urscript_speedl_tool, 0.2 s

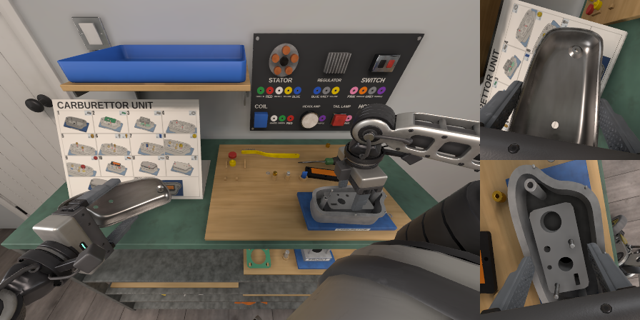R 288 360 290, 20 98 1, 0 1 -100, 66. L -258 315 231, 18 20 96, 11 97 -23, 89. Base. Head -33 40. Camera 450, 0 64 77, 100 0 0

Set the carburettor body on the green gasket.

speedl(in_tool([0.010, 0.002, -0.075, 0.00, 0.00, 0.00]), a=5) # right
rq_move(103) # right
speedl(in_tool([0.000, 0.000, 0.000, 0.00, 0.00, 0.00]), a=5) # left
rq_move(72) # left
set_base([0.000, 0.000, 0.00])
set_head([0.00, 0.00])
